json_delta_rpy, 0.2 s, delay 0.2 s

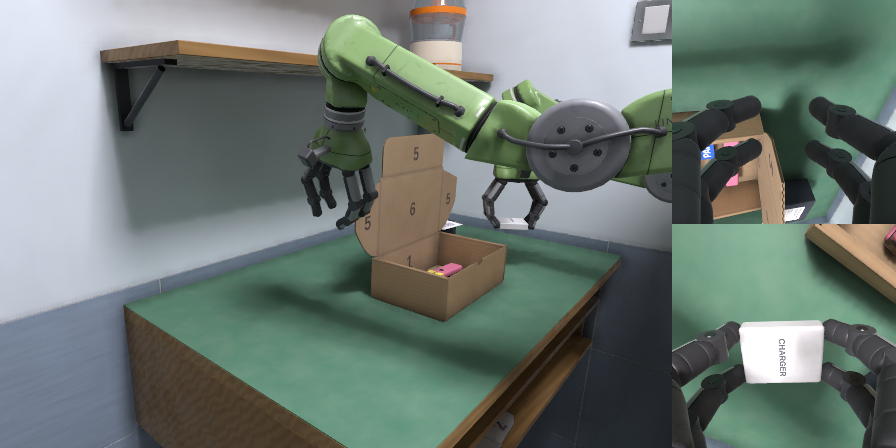R 480 -211 112, 0 -1 -100, 82 57 -1, 55, tips 18 -37 147, 18 34 146, -18 34 146, -18 -37 146. L 595 238 190, 26 -20 -95, 97 7 25, 33, tips 19 25 147, 18 -24 146, -18 -25 146, -18 25 146. Base. Camera 97 794 366, 65 -72 -26, -74 -67 1

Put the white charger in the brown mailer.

{"right": {"position": {"x": 1.6, "y": 43.5, "z": -1.4}, "rotation": {"roll": 0.1, "pitch": 0.0, "yaw": 14.5}, "grip": 0.32}}
